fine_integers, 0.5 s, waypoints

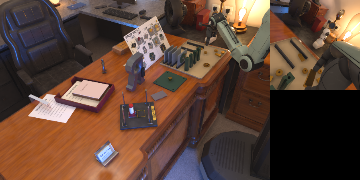R 417 -406 172, 11 -2 -99, 7 -100 3, 29, tips 20 22 149, 20 86 150, 8 54 76, -14 51 67. Base. Camera 272 1117 983, 35 -68 -65, -91 -40 -8
41705,-40563,17208,31056,1118,1762,2930,1983,2154,14856,1969,8556,15008,811,5432,7599,-1355,5130,6708,0,0,0

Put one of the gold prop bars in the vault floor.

43902,-22470,18028,30662,2710,3086,1415,2060,3338,14686,2117,7623,14851,813,5441,7600,-1350,5048,6748,-1,0,-1
